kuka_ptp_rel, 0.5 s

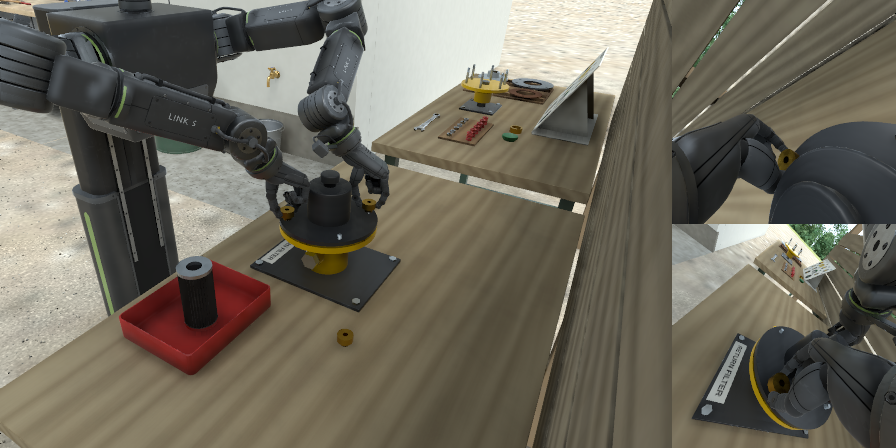R joints 111 40 -125 116 99 -27 -4, 451 -56 138, 0 0 -100, 31 95 0, 11, tips 13 24 104, 13 59 105, 5 36 62, -8 34 55, -18 33 49. L joints 106 18 -120 98 65 -74 111, 564 62 138, 0 0 -100, -91 -41 0, 13, tips 12 -22 104, 13 -58 105, 5 -37 62, -8 -33 55, -18 -33 50. Torso joints 757. Base. Camera 906 -682 572, -42 75 -51, 86 51 4

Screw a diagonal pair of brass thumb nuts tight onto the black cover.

R: PTP_REL {A1 -9.82, A2 -1.50, A3 12.80, A4 11.11, A5 -45.74, A6 -35.00, A7 80.30}
R: GRIP(0.0)
R: SET_thumb({thumb_x 0.6, thumb_y 5.2, thumb_z -2.0})
R: SET_index({index_x 0.8, index_y -5.8, index_z -2.0})
R: SET_middle({middle_x 0.1, middle_y 0.1, middle_z -4.3})
R: SET_ring({ring_x 0.1, ring_y 0.0, ring_z -3.2})
R: SET_little({little_x 0.4, little_y 1.1, little_z -3.4})
L: PTP_REL {A1 2.34, A2 10.76, A3 -4.19, A4 2.91, A5 2.02, A6 33.19, A7 -47.20}
L: GRIP(0.0)
L: SET_thumb({thumb_x 0.8, thumb_y -8.2, thumb_z -3.2})
L: SET_index({index_x 1.5, index_y 6.7, index_z -2.2})
L: SET_middle({middle_x 0.1, middle_y 0.0, middle_z -4.3})
L: SET_ring({ring_x 0.0, ring_y 0.1, ring_z -2.8})
L: SET_little({little_x 0.7, little_y 0.0, little_z -2.5})
